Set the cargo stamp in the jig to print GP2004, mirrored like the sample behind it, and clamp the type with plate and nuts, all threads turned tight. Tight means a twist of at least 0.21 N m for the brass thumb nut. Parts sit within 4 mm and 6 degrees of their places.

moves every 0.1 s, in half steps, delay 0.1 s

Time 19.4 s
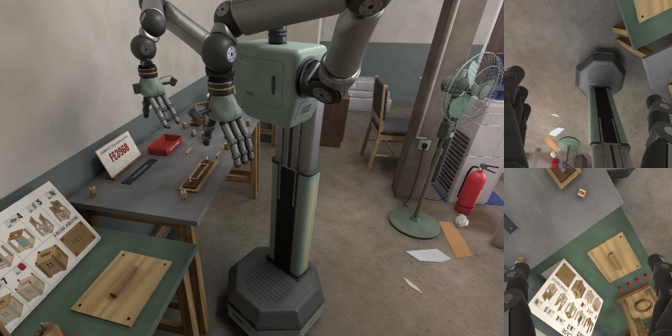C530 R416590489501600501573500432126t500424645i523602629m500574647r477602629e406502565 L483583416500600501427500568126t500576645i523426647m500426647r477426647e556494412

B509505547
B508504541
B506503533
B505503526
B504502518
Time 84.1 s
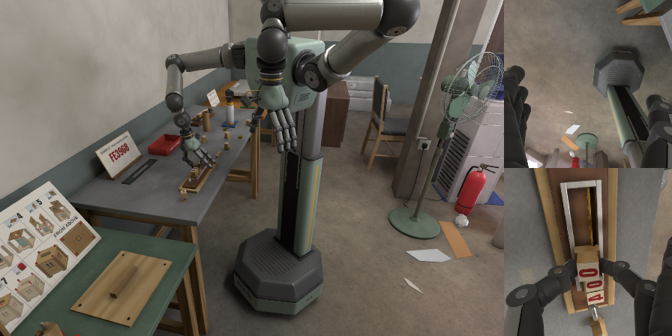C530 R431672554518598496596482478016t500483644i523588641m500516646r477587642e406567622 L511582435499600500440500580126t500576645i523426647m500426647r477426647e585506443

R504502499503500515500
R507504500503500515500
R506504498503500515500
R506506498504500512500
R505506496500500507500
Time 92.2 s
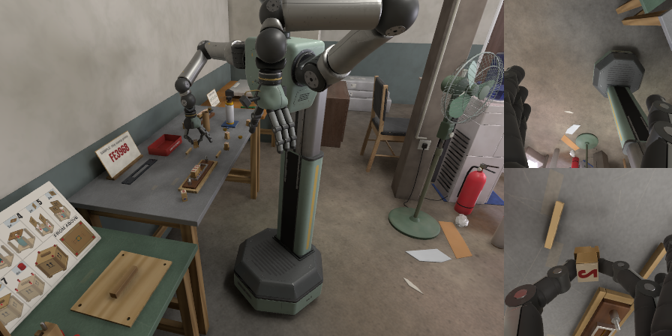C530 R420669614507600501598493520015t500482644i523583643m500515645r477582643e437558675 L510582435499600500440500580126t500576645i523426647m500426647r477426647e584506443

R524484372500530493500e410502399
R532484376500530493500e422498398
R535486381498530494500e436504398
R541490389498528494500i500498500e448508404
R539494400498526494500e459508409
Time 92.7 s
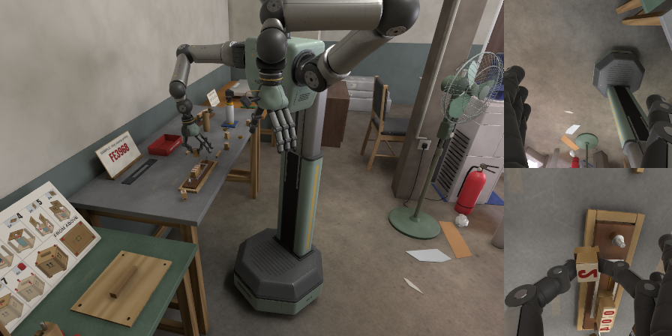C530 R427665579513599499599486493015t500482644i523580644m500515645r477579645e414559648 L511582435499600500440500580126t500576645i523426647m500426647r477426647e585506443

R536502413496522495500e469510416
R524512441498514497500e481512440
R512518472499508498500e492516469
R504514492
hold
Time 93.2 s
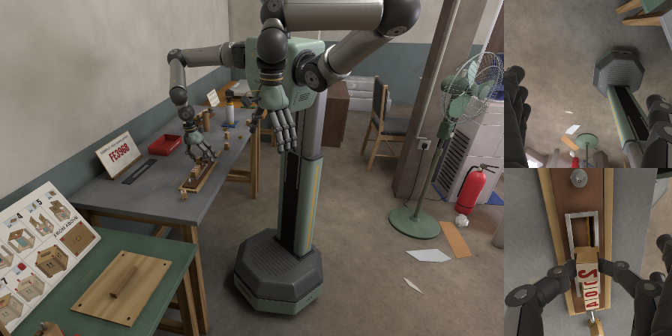C530 R434668562516599496596483479015t500482644i523578644m500515645r477579645e407562629 L511582435499600500440500580126t500576645i523426647m500426647r477426647e585506443

hold
hold
hold
hold
hold
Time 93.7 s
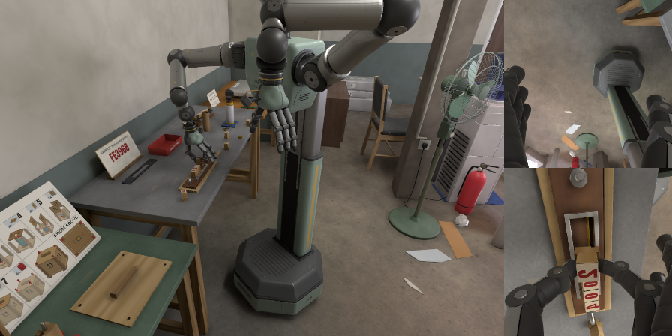C530 R434668563516599496596483479015t500482644i523578644m500515645r477579645e407563629 L511582435499600500440500580126t500576645i523426647m500426647r477426647e585506443

hold
hold
R500504493
R499510486503502500500
R499512488
R499510496
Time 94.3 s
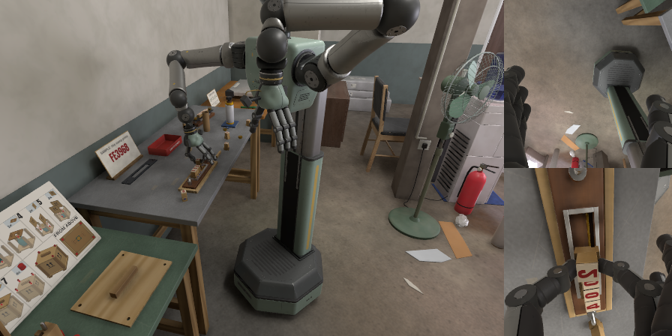C530 R433669561516599497596484478015t500482644i523578644m500515645r477579645e406564627 L511582435499600500440500580126t500576645i523426647m500426647r477426647e585506443

R500508500
R501506502
R500504503
R497500502
R497500502501500502500
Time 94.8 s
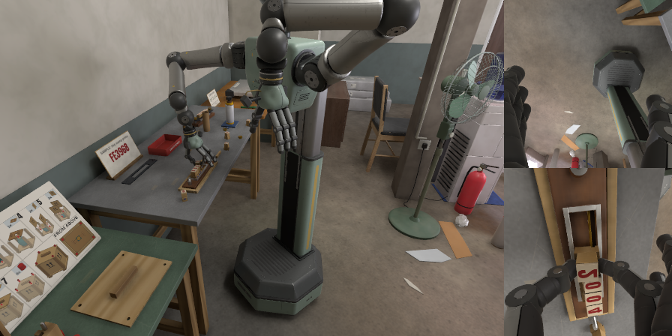C530 R433672560516599497596484478015t500482644i523578644m500515645r477579645e406565625 L511582435499600500440500580126t500576645i523426647m500426647r477426647e585506443

R500500503501500504500
R501500502503500510500
R506502501503500515500
R506504498504500516500
R506506498503500515500
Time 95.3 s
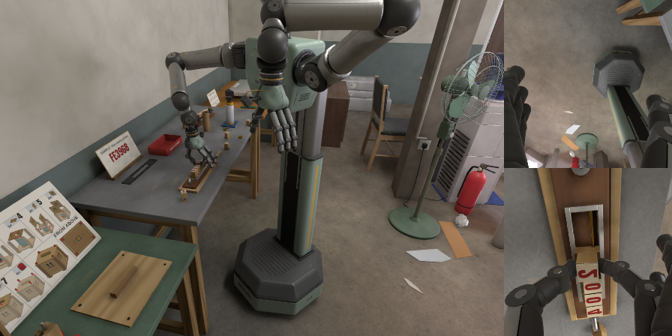C530 R433672560508600499597492478015t500482644i523578644m500515645r477579645e406565623 L511582435499600500440500580126t500576645i523426647m500426647r477426647e585506443

R505506496501500512500
R503506498500500507500
R502506499
R501504502
R501502502
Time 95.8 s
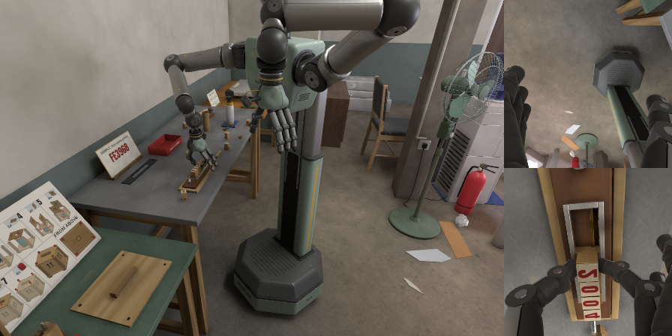C530 R434674559501600500597499478015t500482644i523578644m500515645r477579645e405567617 L511582435499600500440500580126t500576645i523426647m500426647r477426647e585506443

hold
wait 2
R501500502t500513495m500480491
Rt500501500m500499500
Rt500499500m500501500
hold
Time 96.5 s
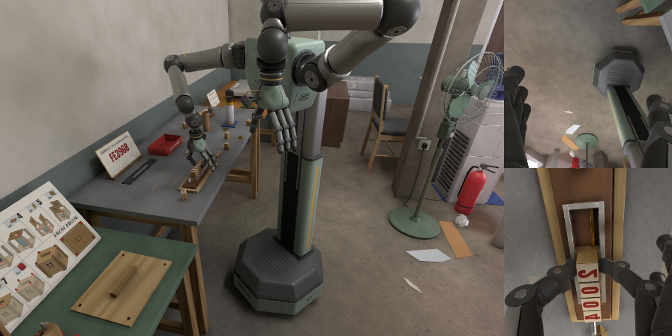C530 R434674559501600500597499478018t500481644i523578644m500517646r477579645e405567617 L511582435499600500440500580126t500576645i523426647m500426647r477426647e585506443

Rt500499500
Ri500502499m500501500r500502499
Rt500495500i500503499m500505500r500503499
Rt500489500i500513493m500511500r500513493
R501498502t500486500i500516491m500513500r500517489
Rt500486501i500516490m500513501r500515490
Ri500513491m500510501r500511491
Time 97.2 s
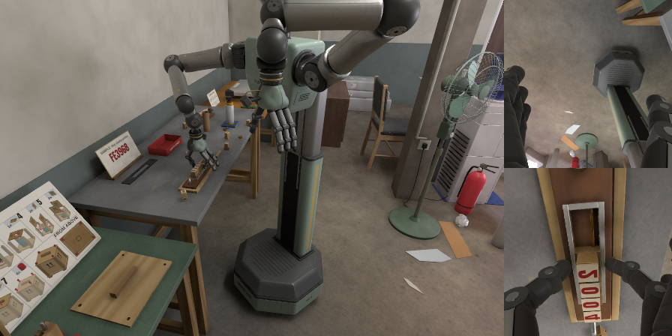C530 R434674559501600500597499478040t500470644i523591638m500528646r477592638e405567617 L511582435499600500440500580126t500576645i523426647m500426647r477426647e585506443

Rt500494500r500508494
Ri500505496r500504496
R501494502t500498500i500502498
R499478506
R497458517500502500500r500502498
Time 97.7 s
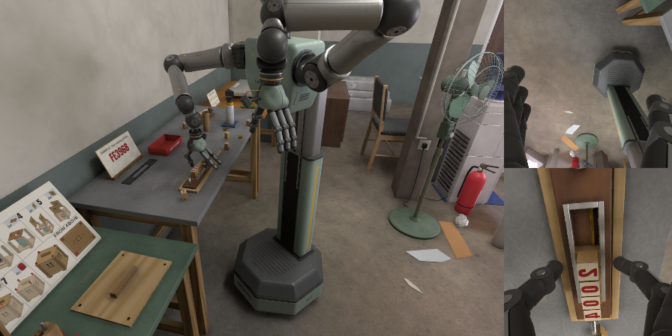C530 R434673559501600500597499478056t500463645i523601630m500536647r477598633e405567617 L511582435499600500440500580126t500576645i523426647m500426647r477426647e585506443

R489444543500506500500i500503498r500505496
R478442572501508502500e515460585
R469458601501512502500i500502498e531464618
R464478617500514500500i500501499
R461492624500514500500
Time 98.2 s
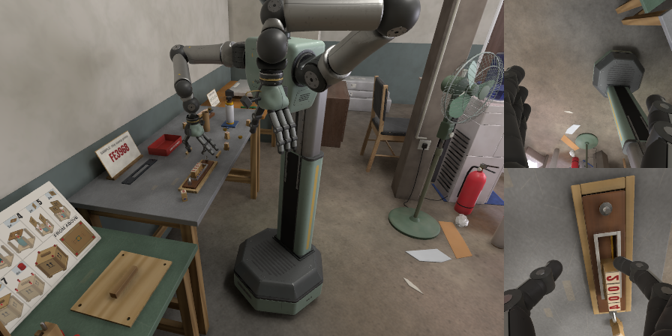C530 R428661577500600500595500470056t500462645i523602629m500536647r477601631e409559636 L511582435499600500440500580126t500576645i523426647m500426647r477426647e585506443

R461498627500514500500
R461498624500514500500
R461498624503514500500
R463500623503514500500
R463500623501514502500
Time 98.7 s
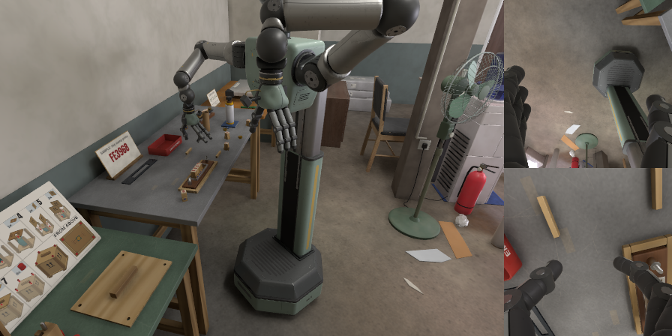C530 R417660611501600500591499458056t500462645i523603629m500536647r477602630e433558672 L511581435499600500440500580126t500576645i523426647m500426647r477426647e585506443

R461498624501514502500e590506556
R461498624500514500500
R463498620500514500500
R464498625501514502500
R462498621501514502500e535498514
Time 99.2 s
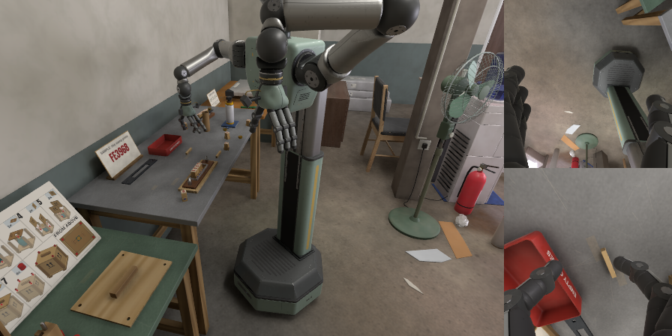C530 R406660644501600500584499447056t500462645i523603629m500536647r477602630e456558686 L511581435499600500440500580126t500576645i523426647m500426647r477426647e584506443

R462498621501514502500e521502509
R463498623501514502500e508500504
R463498623501514502500e500498500
R463498623501514502500e485500496
R465500619503514500500
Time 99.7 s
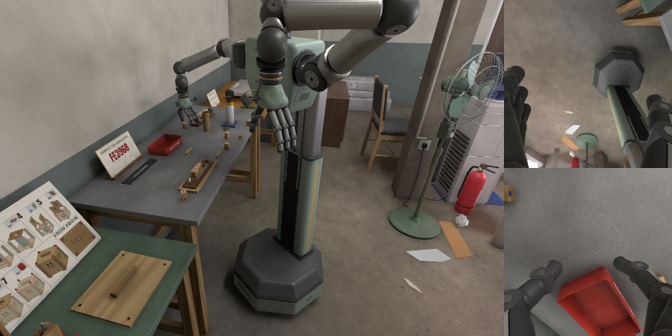C530 R395660678500600499577499436056t500462645i523603629m500536647r477602630e461557688 L511581435499600500440500580126t500576645i523426647m500426647r477426647e584506443

R464500617503514500500
R466506611501512502500
R470514595501512502500
R476522576501510502500
R487526547
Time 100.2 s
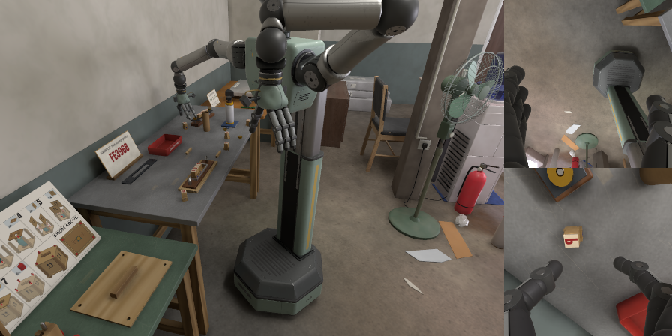C530 R386663707500600499569499427056t500462645i523603629m500536647r477602630e449557683 L510581435499600500440500580126t500576645i523426647m500426647r477426647e584506443

R497524520503502500500
R502512506
R504502502
hold
hold
